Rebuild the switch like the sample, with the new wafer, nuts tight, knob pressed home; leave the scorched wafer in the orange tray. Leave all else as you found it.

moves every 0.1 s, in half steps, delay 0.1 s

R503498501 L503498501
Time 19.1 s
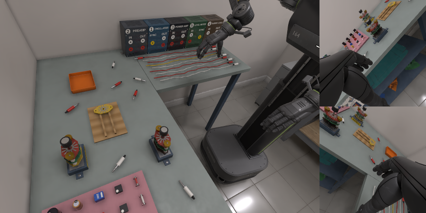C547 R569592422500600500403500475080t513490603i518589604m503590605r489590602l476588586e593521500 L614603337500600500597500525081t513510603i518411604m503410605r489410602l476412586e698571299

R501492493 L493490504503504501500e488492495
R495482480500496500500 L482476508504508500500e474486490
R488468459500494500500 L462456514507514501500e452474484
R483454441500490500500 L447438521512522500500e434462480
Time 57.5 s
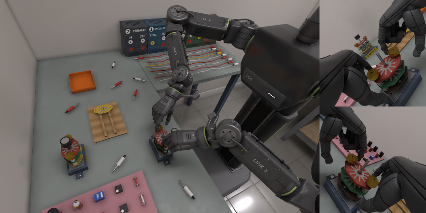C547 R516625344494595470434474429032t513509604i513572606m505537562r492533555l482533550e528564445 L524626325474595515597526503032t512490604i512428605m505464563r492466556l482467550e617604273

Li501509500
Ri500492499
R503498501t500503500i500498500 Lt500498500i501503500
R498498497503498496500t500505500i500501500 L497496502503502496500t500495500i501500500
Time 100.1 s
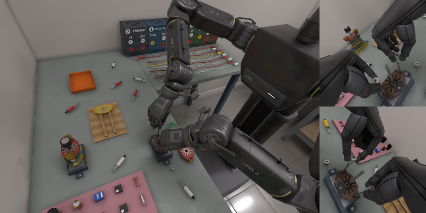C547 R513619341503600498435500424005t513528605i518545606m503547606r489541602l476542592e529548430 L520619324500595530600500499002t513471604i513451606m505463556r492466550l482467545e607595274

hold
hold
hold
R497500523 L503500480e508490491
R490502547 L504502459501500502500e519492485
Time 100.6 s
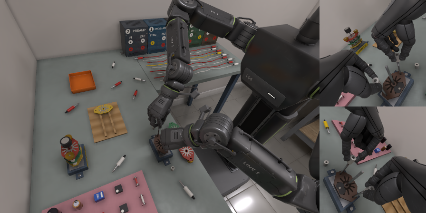C547 R513618341503600498435500424005t513528605i518544606m503547606r489541602l476542592e529547430 L520619324500595530600500499002t513471604i513451606m505463556r492466550l482467545e607594274

R479504576499500498500 L505506435
R474508593 L505512424504500503500
R475516590 L504522426
R479526576499500498500 L505534440
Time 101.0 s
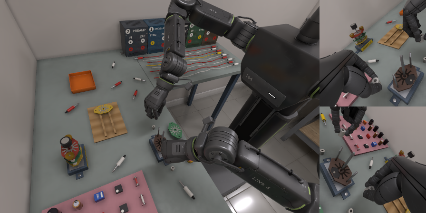C547 R509620353504600497435500424005t513528605i518544606m503547606r489541602l476542592e530548441 L521620313499595532600501499002t513471604i513451606m505463556r492466550l482467545e612593271

R486544556e504524536 L503550457
R491560537e497542520 L503566473
R497580520e492562509 L501582486
R499592510e488570495 L502590495
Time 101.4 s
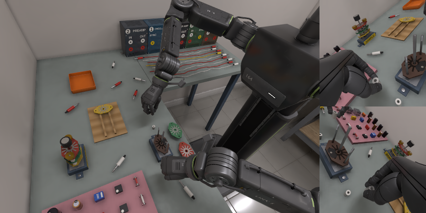C547 R506628362504600497435500424005t513528605i518544606m503547606r489541602l476542592e531552450 L521629306499595532600501499002t513471604i513451606m505463556r492466550l482467545e616596270

R500592504 L502586499498500501500
R501582502 L503574501
R503562501 L503556501
R504544503 L504538503
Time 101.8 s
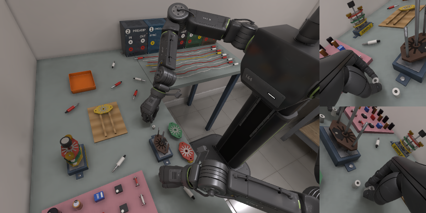C547 R506643363505600497435501424005t513528605i518544606m503547606r489541602l476542592e529563449 L521644305499595532600501499002t513471604i513451606m505463556r492466550l482467545e617602272

R504524500 L503522501
R503510501
hold
hold
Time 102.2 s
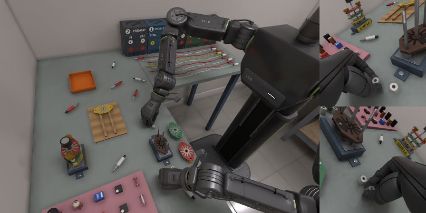C547 R506647363504600497435500424005t513528605i518544606m503547606r489541602l476542592e529567448 L521648306499595532600502499002t513471604i513451606m505463556r492466550l482467545e618604273

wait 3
R502498499
Rt502505499i500500499m500499500
hold
R500500500
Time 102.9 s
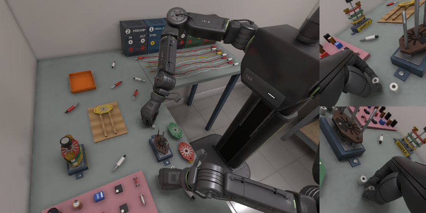C547 R506647363504600497435500424005t513528605i518544606m503547606r489541602l476542592e529567448 L521648306499595532600501499002t513471604i513451606m505463556r492466550l482467545e618604273

hold
hold
R503498501t500503499 L501498502t500495499i501506498l500499500
R503496501t500501500m500499500 Lt500498500i500502500l500499500
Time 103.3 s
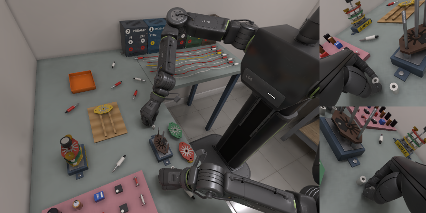C547 R505647363504600497435500424004t514529605i518543606m503547606r489541602l476542592e529567448 L521648305499595532600501499002t513471604i513451606m505463556r492466550l482467545e618604273

Rt499499500m500501500r500501500l500501500 L501496502t500501500i500499500l500501500
R503496501t500498500i500503501m500502500r500502500l500502500 Lt500501500i500498500l500501500
R503496501t500498500i500504501m500502500r500503500l500503500 L503494501t500502500i500498500
R503494501t500497500i500505501m500503500r500503500l500503500 Lt500502500i499497500
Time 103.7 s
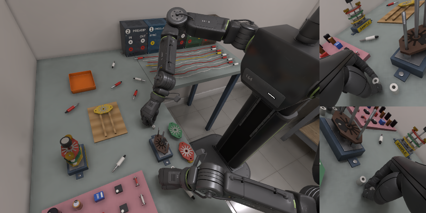C547 R506647363504600497435500424006t514527605i518543606m503549606r489542602l476544592e529567448 L521647306499595532600501499004t512473605i513449606m505463556r492466550l482467545e618604273

Rt499494500i500510501m500506500r500509500l500510500 L503494501t500505500i499494500m500500501r500500501l500500501
R500492500t499490500i500518501m500510500r500512500l501515500 L503492501t500506500i499493500m500500502r500501503
R500478500t499486499i500521500m500514499r500515500l500516500 L501476502r500501504l501501502
R501456502t499483499i500520498m501516499r500517500l500517500 L503454501i500497500m500500502l501501502
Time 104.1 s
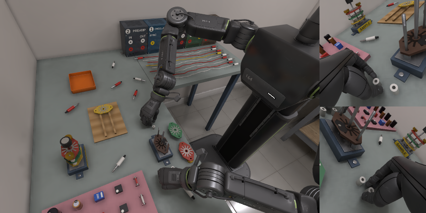C547 R506646363504600497435500424019t513521605i517551608m503555606r489550602l476553592e529567448 L521647306499595532600501499011t512477605i512444606m505463557r492466551l482467546e618604273

R503424501t500482500i500519498m501517499r500519500l499519499e505450509 L504420500m500500502r499500503e494464485
R504398500t500484500i500516499m500515500r500520500l500517497e509436511 L511394499l500500501e495454480
R505392493t500492500m500510500e510434506 L524384493m500500502l500500501e506448474
R510402485500502500500t500498500e508444498 L541388488497500499500m500500502l500500501
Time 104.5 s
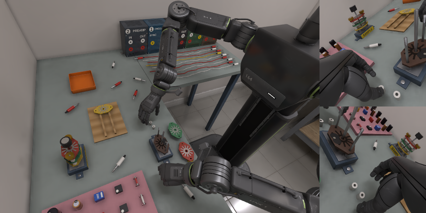C547 R505635363504600497435500424062t513500605i517575606m503575605r489573603l476577591e530560450 L522635306499595531600502499015t512480605i512441606m505463559r492467555l483468548e618599270

R511424475499506498500t500501500 L563394481495500498500
R514444464496514497500 L580398475492500498500m500500502
R519460448495524496500 L589402471492500498500l500499501
R523470432493534495500 L592408471492500498500
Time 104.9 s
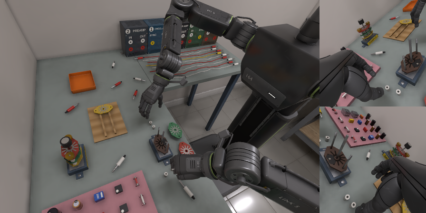C547 R507621359505600496433500426068t513499604i517580605m503579605r489580602l477578591e531552449 L531617303499596529600501499015t512480605i512441606m505463561r491467555l482468549e624590264

R529478417490542494500 L578424475
R531486409490544494500e486500402 L561442482496500497500
R530498414490542494500e491500402 L535466489
R526508428491536496500
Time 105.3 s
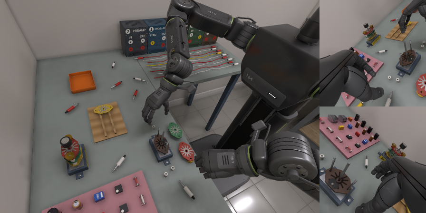C547 R512617346507599490418500443068t513499604i517580605m503579605r489580602l477578591e529551437 L544603299499597525600501500015t512480605i512441606m505463562r491467555l482467550e634583260

R521522447494526497500
R514536464
R510558481497506499500 L502498503
R505576493
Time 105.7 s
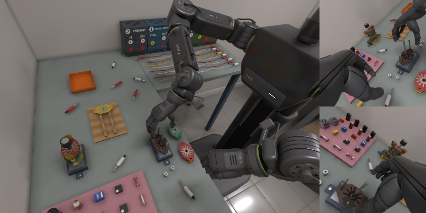C547 R516620335507599485409500458068t513499604i517580605m503579605r489580602l477578591e528553424 L546601298500597525600500500015t512480605i512441606m505463562r491467555l482467550e636582259

R503582498e495548480
R501574502
R501556502
R502540503
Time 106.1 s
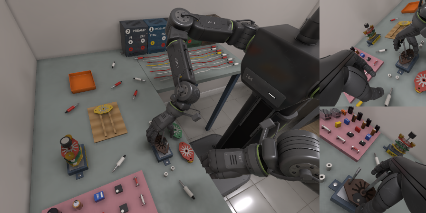C547 R516635333507599485409500459068t513499604i517580605m503579605r489580602l477578591e527562420 L546601298500597525600500500015t512480605i512441606m505463562r491467555l482467550e636582259

R502524503
hold
hold
hold
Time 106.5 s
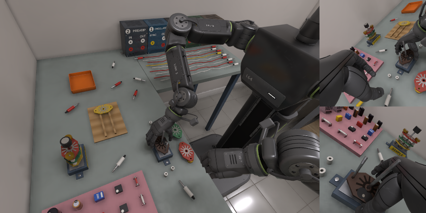C547 R516639334507598484409500459068t513499604i517580605m503579605r489580602l477578591e527564420 L546601298500597525600500500015t512480605i512441606m505463562r491467555l482467550e636582259

R503498501
hold
Rt500506500i500495500m500494500r500495500l500495501
Rt500511500i500489500m500489500r500490500l500495501
Rt500504500i500498500m500499500r500494500l500499500
Rt500511500i500495500m500498500r500494500l499499499
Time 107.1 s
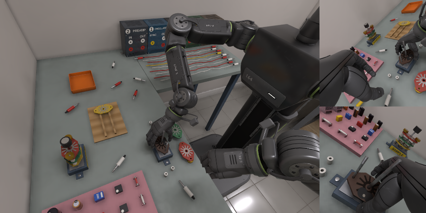C547 R516639334507598484409500459058t513504605i517574606m503574605r489575602l478572593e527564420 L546601298500597525600500500015t512480605i512441606m505463562r491467555l482467550e636582259

Rt500503500m500497500l499500499
Rt500503500l499500499
Rt500503500i500499500m500499500r500497500l499500498
Rt500513499i500495500m500499500
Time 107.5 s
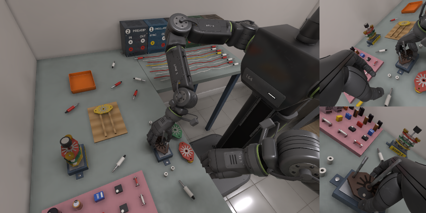C547 R516639334508598484409500459050t513508605i517571606m503571605r489569602l477568593e527564420 L546601298500597525600500500015t512480605i512441606m505463562r491467555l482467550e636582259

Rt501522496i500491499m500497499
Rt501523496i500489499m500495499
R500488500t502524496i500487499m500493499r500499500
R500468500t501521496i500488499r500497499l500498500
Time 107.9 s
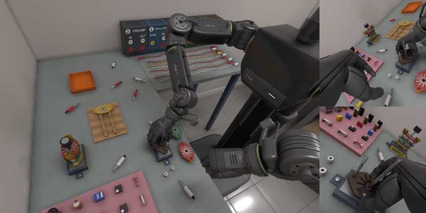C547 R516639334508598484409500459047t513511605i518571605m503571605r489568602l477569591e527564420 L546601298500597525600500500015t512480605i512441606m505463562r491467555l482467550e636582259

R500448500t501517497i500490499m500494499
R500434500t501513498i500493499m500496499r500498500e503460505
R500430500t500510499i500495500m500497500r500499500e505454504
R501430502t500508499i500496500m500498500
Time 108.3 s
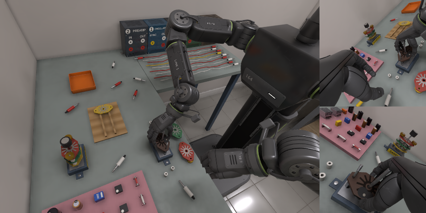C547 R516632333507598484409500459047t513510605i518570605m503570605r489567602l477567591e527561421 L546601298500597525600500500015t512480605i512441606m505463562r491467555l482467550e636582259

R501430502t500507500i500497500m500499500
R501430502t501508500i500496500m500498500
R501428502t501512499i500494500m500497500
R501430502t501518497i500491499m500495499
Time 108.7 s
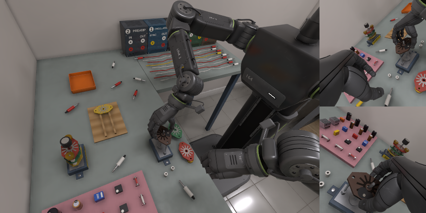C547 R516620333507599484409500459048t513509605i518570605m503571605r489567602l477567591e528553422 L546601298500597525600500500015t512480605i512441606m505463562r491467555l482467550e636582259

R501432502t502523496i499489499m500494499r501498500e508462507
R501438502t501521496
R501450502t501516497i500491499m500495499
R502470503t500512499i500493500m500496500r500499500
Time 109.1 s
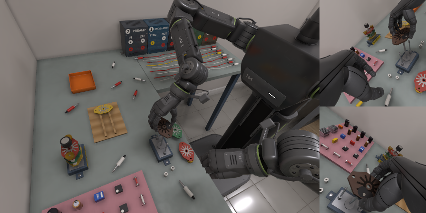C547 R516609333507599484409500459047t513511605i517570605m503571605r490567602l477567591e529547424 L546601298500597525600500500015t512480605i512441606m505463562r491467555l482467550e636582259

Rt500509499i500495500m500497500
Rt500507500i500496500m500498500
Rt500506500
Rt500509499i500494500m500497499
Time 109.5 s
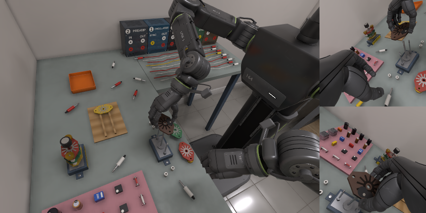C547 R516605333507599484409500459048t513510605i517571605m503571606r489567602l477567591e530545425 L546601298500597525600500500015t512480605i512441606m505463562r491467555l482467550e636582259

Rt500514498i500492499m500496499
Rt501522496i500489499m500494499r500498500
Ri499488499
R502500503t500518497i499490499
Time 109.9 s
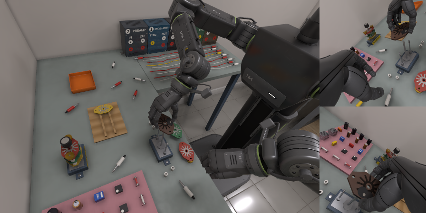C547 R516605333507599484409500459047t513511605i518570605m503571605r489567602l477567591e530545425 L546601298500597525600500500015t512480605i512441606m505463562r491467555l482467550e636582259

Rt500513498i500492499m500496499
Rt500510499i500494500m500497500
Rt499508499i500495500r501499500
Rt499507499i500496500
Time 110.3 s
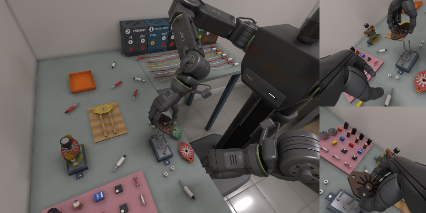C547 R516605334507599484409500459047t513510604i517570605m503571605r489567602l477567591e530545425 L546601298500597525600500500015t512480605i512441606m505463562r491467555l482467550e636582259

Rt499509499i500494500
Rt500512499i500493500
Rt500513499 B507497500
B518491499
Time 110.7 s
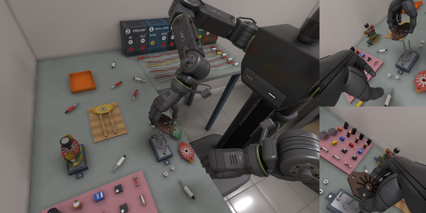C547 R516605334507599484409500459048t512510604i518570605m503571605r490567602l477567591e530545425 L546601298500597525600500500015t512480605i512441606m505463562r491467555l482467550e636582259

B531484499
B540480498
B546478498
B546478498
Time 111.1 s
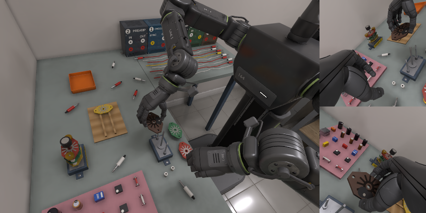C547 R503605334507599484409500459048t513510604i518571605m503571605r490567602l477567591e517546426 L533601299500597525600500499015t512480605i512441606m505463562r491467555l482467550e622582260

B542479499
B533483499
B522489499
hold
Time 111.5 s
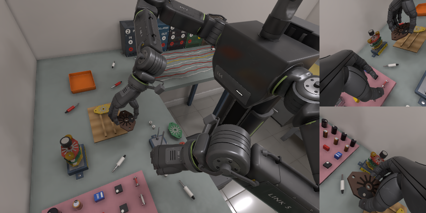C547 R482606335507598484409500459048t513510604i518571605m503571605r490567602l477567591e497545427 L512602299501597525600499499015t512480605i512441606m505463562r491467555l482467550e602582260

hold
hold
hold
hold
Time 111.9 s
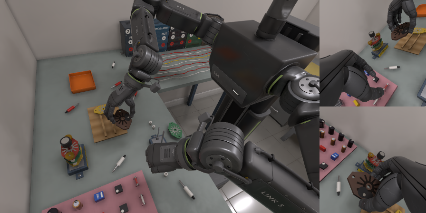C547 R481605336507599484409500459048t513510604i518571605m503571605r490567602l477567591e495545427 L511601300500597525600500499015t512480605i512441606m505463562r491467555l482467550e600582260

Rt501512498m501496499r500499500
hold
hold
Rt501513499i499492500
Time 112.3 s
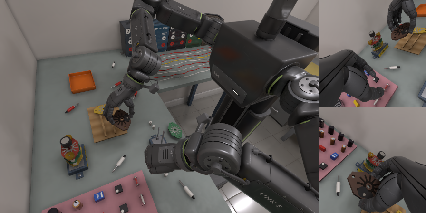C547 R480606336507599484409500459048t513511604i518571605m504571605r490567603l477567591e495545427 L510601300501597525600500499015t512480605i512441606m505463562r491467555l482467550e599582260

Rt501514498i499491499m500495499r500498499
Rt501515498
hold
Rr500499500
